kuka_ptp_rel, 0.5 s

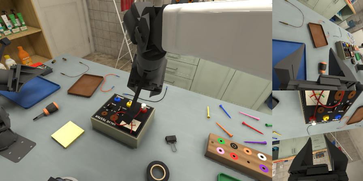R joints 47 -11 112 46 106 33, 299 -81 152, 56 20 -80, -19 98 10, 40. L joints -58 -12 144 58 30 110, 300 364 120, 69 -54 -49, -32 -83 46, 75. Camera -30 -184 441, 72 28 -63, 38 -93 2

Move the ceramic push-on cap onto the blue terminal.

R: PTP_REL {A1 1.37, A2 5.18, A3 -3.25, A4 1.52, A5 -1.01, A6 2.01}
